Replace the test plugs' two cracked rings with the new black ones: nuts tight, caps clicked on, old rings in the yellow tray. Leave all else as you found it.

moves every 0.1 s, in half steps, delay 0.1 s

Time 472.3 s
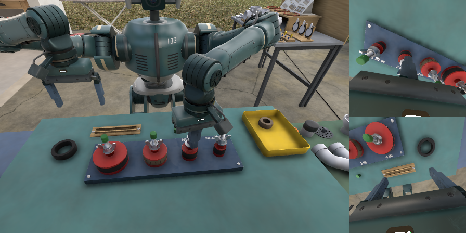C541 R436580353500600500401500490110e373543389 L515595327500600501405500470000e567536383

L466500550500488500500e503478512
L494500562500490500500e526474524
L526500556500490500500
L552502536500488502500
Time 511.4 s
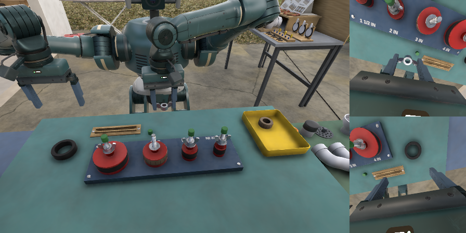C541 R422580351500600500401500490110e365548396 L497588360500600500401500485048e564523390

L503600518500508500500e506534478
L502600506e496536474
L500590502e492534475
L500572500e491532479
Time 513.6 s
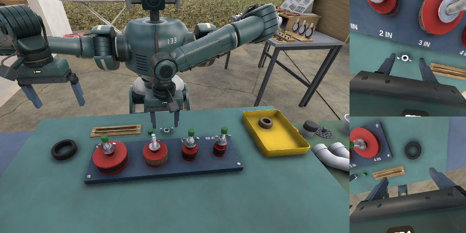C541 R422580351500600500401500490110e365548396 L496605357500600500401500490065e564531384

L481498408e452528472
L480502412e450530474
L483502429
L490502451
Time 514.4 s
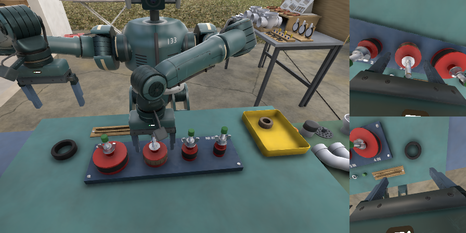C541 R422580351500600500401500490110e365548396 L490603331500600500400500490087e549539377

hold
hold
hold
L500510500
L500516500
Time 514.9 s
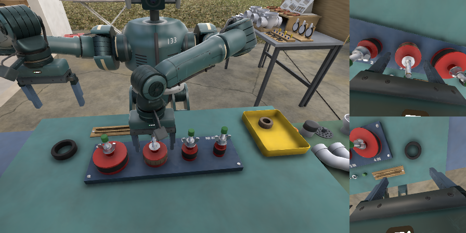C541 R422580351500600500401500490110e365548396 L490603331500600500400500490087e549539377

L500512500
hold
hold
L500500498500500500460
L500500498500500500460
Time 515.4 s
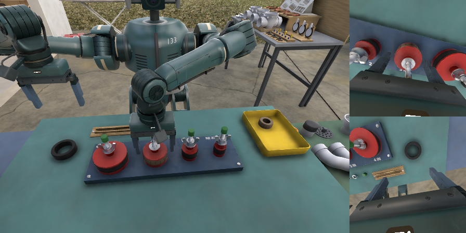C541 R422580351500600500401500490110e365548396 L490605331500600500401500490087e549540377

L498500500500500500460
L500500502500500500460
L500500500500500500490
L500500500500500500490
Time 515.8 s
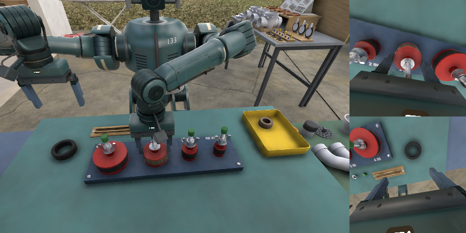C541 R422580351500600500401500490110e365548396 L490605331500600500401500490071e549540377

L500500500500500500490
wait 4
L500474500
L500448500
L500434500
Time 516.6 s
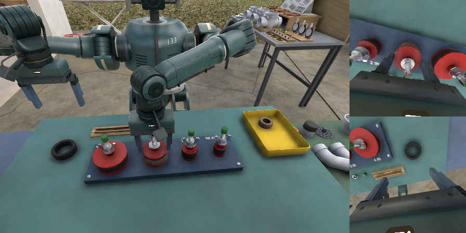C541 R422580351500600500401500490110e365548396 L490602331500600500401500490071e549539377

L500434500
L500432500
L504436504e495470516
L522458530
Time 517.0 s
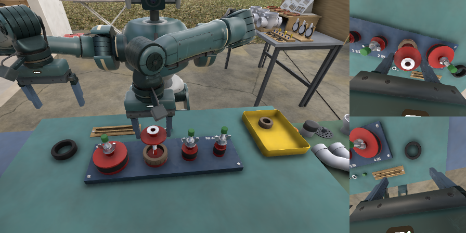C541 R422580351500600500401500490110e365548396 L490587331500600500400500490071e548534379

L542480559
L555494576
L558498582
L560500585e583480544
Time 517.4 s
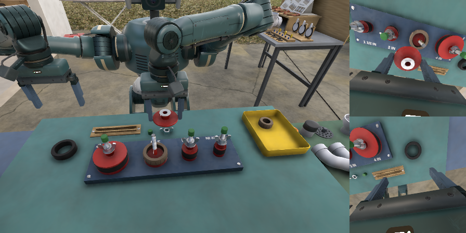C541 R422580351500600500401500490110e365548396 L499583344500600499400500490071e560528385

L560502587e579484550
L558512582e573494547
L553524574e565504541
L538530555e548508528
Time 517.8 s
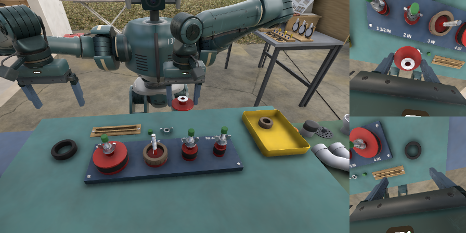C541 R422580351500600500401500490110e365548396 L512584362500600499400500490071e577525396

L525532536
L516536523
L511538517
L507540513
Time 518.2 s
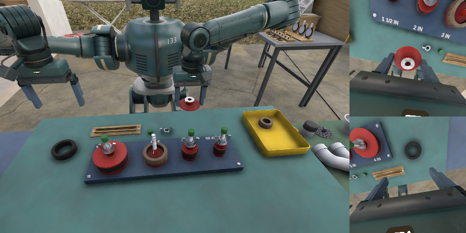C541 R422580351500600500401500490110e365548396 L517592370500600500400500490071e585527400

L505540508
L504542504
L502542500e499510492
L500542500e495508490
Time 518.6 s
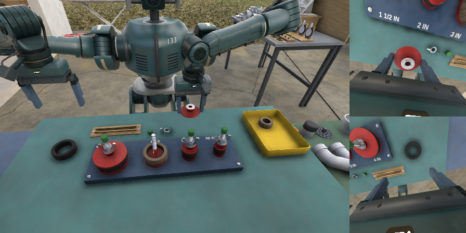C541 R422580351500600500401500490110e365548396 L519601371500600500401500490071e587531399

L500540502
L500540500
L500542500
L500542500
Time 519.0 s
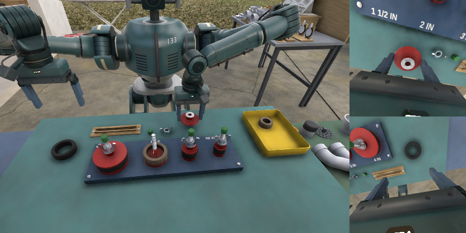C541 R422580351500600500401500490110e365548396 L519610371500600500401500490071e586533396

L500540500
L500532500
L500522500
hold
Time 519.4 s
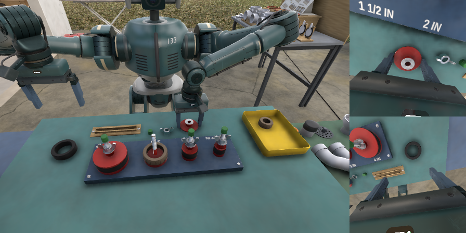C541 R422580351500600500401500490110e365548396 L519618371500600500401500490071e586537393

L500504500
hold
hold
L500502500
L500500500500500500516
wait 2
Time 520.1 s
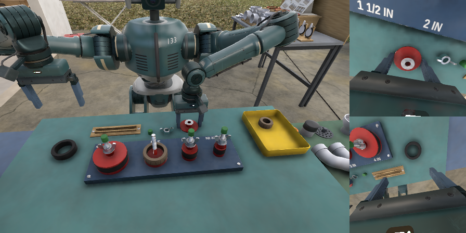C541 R422580351500600500401500490110e365548396 L519618371500600500401500490076e586537393

hold
L500494500
L498470496e497482510
L493444489e495472514
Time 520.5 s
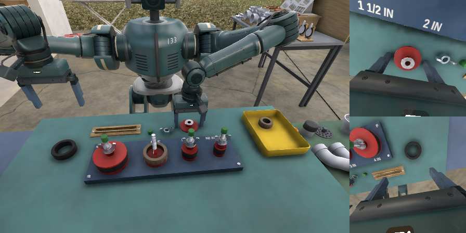C541 R422580351500600500401500490110e365548396 L519617371500600500401500490087e586537393

L480430474e484472505
L469432458e469476492
L458448441e450486474
L451470428e440496464
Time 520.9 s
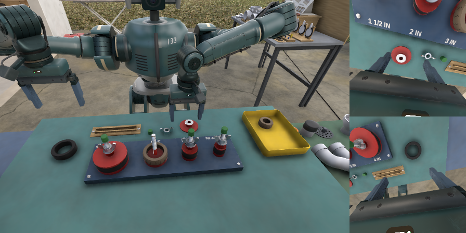C541 R422580351500600500401500490110e365548396 L513603364500600500401500490087e582532394

L448488422e433506459
L444496422e429514459
L444500422e427518461
L446504422e427522463
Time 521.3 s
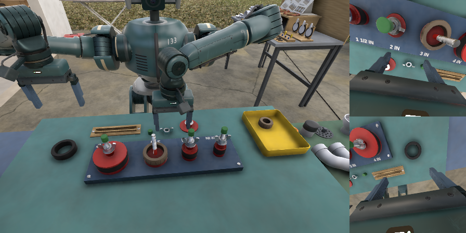C541 R422580351500600500401500490110e365548396 L501600348500600501401500490087e568532385

L449518426e426530465
L455532435
L471540458
L487542479
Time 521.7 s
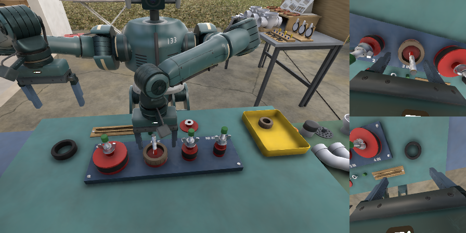C541 R422580351500600500401500490110e365548396 L491604333500600501400500490087e552539378

L499528492
L500510498
hold
hold
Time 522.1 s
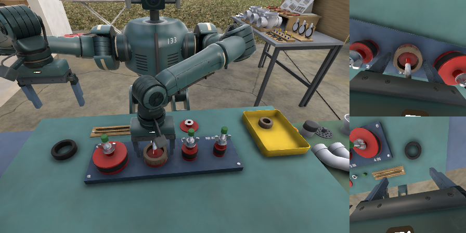C541 R422580351500600500401500490110e365548396 L490609331500600500401500490087e549542376

R493522491500500500481 L500500500500500500475
R485546481
R480566474e492520505
R478574470e492520505
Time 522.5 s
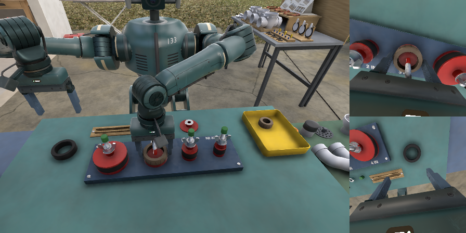C541 R420587349500600500401500490091e364550396 L490609331500600500401500490074e549542376

R476576470
R476574470 L500496500
R482558477 L500470500
R487542485 L500438500
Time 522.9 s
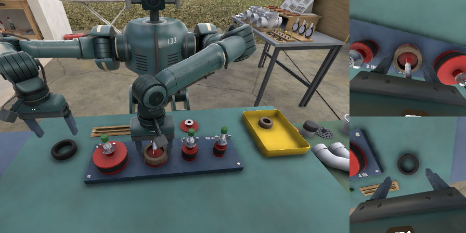C541 R415603342500600500401500490091e363555396 L490608331500600500400500490073e549542376

R494520494 L500412500
R498506498 L500400500e489456517
L502394500e483454519
L508402501
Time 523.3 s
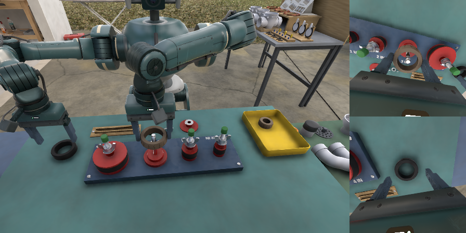C541 R414607341500600500401500490091e363557396 L490588331500600500400500490073e548535379

L544436507
L581472516
L601492521
L601500523e590492533
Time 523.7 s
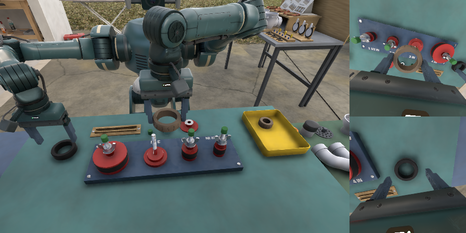C541 R414607341500600500401500490091e363557396 L502576334500600500401500490073e555529383

L603500522
L603500522
L605500522
L603500521e573508543
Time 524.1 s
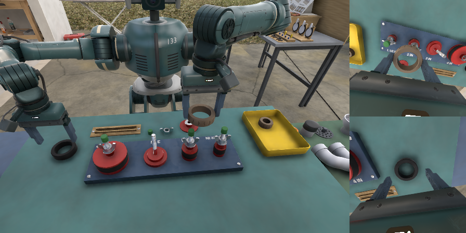C541 R414607341500600500401500490091e363557396 L525576338500600500400500490073e575529391

L601500521e567508547
L601500521e563514547
L601500521e559518546
L603498521e555520548
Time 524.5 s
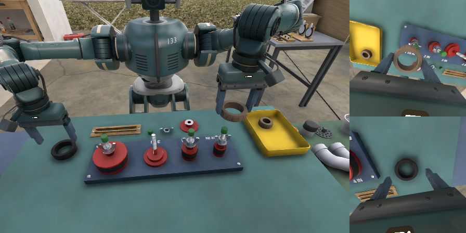C541 R414607341500600500401500490091e363557396 L547577343500600500400500490073e591531401

L603498521e551522550
L603500521e545522547
L601502521e539524545
L603506522e537526545
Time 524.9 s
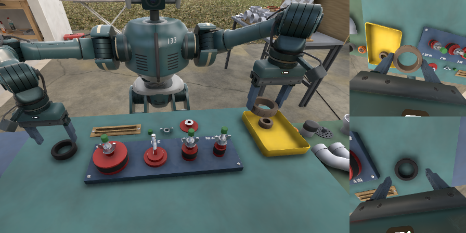C541 R414607341500600500401500490091e363557396 L570576348500600500400500490073e602536412

L597522521e533528543
L587544518
L565568513
L543584509
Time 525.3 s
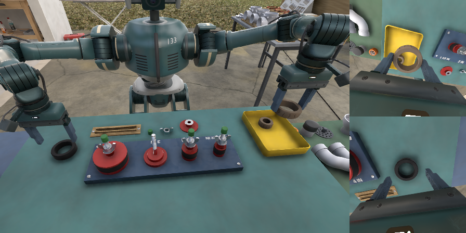C541 R414607341500600500401500490091e363557396 L590584352500600500401499490073e610543422

L522576506
L508558503
L500530500
hold
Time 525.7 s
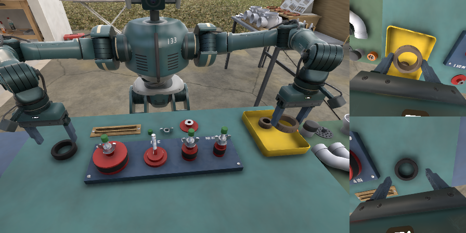C541 R414607341500600500401500490091e363557396 L594598353500600500400500490073e613550425

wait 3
L500500500
hold
hold
R502524498 L500528500
R504548498 L500558500
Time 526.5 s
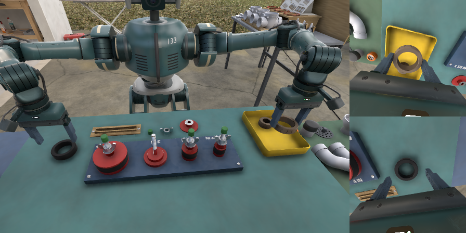C541 R414607341500600500401500490091e363557396 L594599353500600500401500490073e614551426

R506552498 L500568500e502512498
R504540498 L500560500
R502522500 L500540500
L500524502
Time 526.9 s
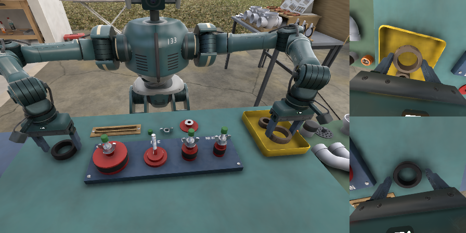C541 R415617341500600500401500490091e363560395 L594612353500600500400500490073e614554425

L500510500
R500500500 L500502500
L500500500
R500500500500500500471
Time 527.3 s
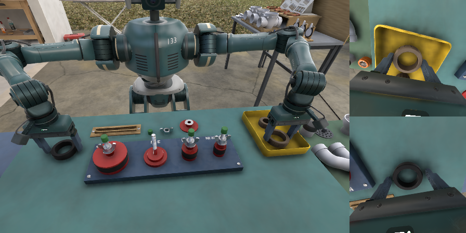C541 R415618341500600500401500490091e363560395 L594615353500600500401500490073e614555425

hold
hold
hold
hold
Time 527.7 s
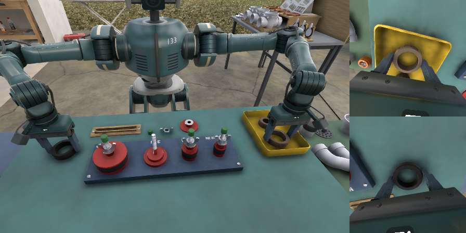C541 R415618341500600500401500490072e363560395 L594615353500600500401500490073e614555425

hold
L500500500500500500510
hold
hold
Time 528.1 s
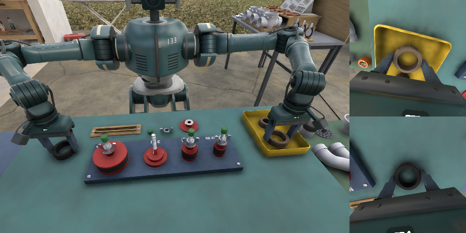C541 R415618341500600500401500490064e363560395 L594615353500600500401500490078e614555425

R500500500500500500497
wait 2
R500494500
R500470500
R500440500 L498494500
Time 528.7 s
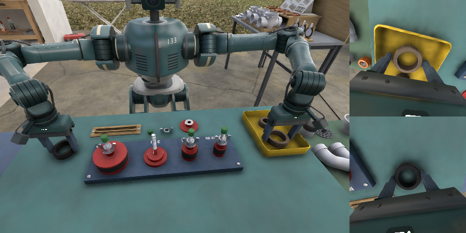C541 R415617341500600500401500490064e363560395 L594615353500600500401500490083e614555425

R502414500e506470498 L494466502
R506402500e510462495 L484438505500500500508
R520400499 L459430515
R540410495 L434438523
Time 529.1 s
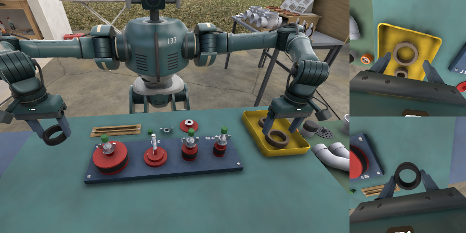C541 R416598341500600500401500490063e364554395 L592606354500600500401500490090e614553426

R565430491 L416460528
R583454490 L407482531
R597474487e562464450 L403492533e487478483
R603490487e568468451 L401498533
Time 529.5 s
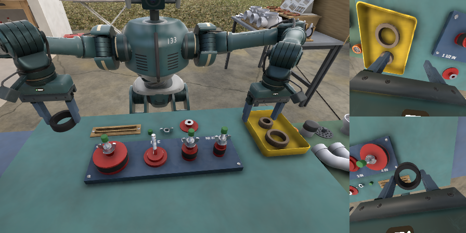C541 R431584339500600500401500490063e373546387 L573599360500600500401500490091e613549425

R601498487e570476453 L401500533
R601500485 L401500533
R601500485 L403500533
R603500487 L405502531
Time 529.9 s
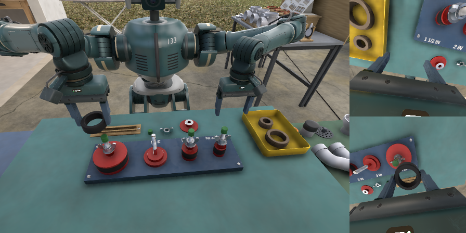C541 R454584336500600500401500490063e389541376 L551598368501600500401501490091e608543418

R603500487 L424502527e467472463
R603500487 L444500520
R599500487 L471500510
R595502487e591494485
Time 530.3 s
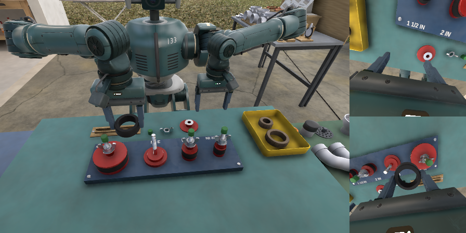C541 R477584333500600500401500490063e408539368 L536599373501600500401501490091e602537411

R573510489
R547516493
R520512495
L498500500
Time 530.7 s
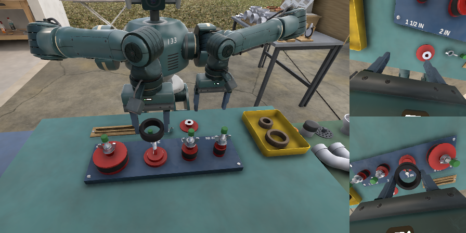C541 R491586331500600500401500490063e424539365 L536599373500600500401500490091e601537410

hold
hold
hold
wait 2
R500526502
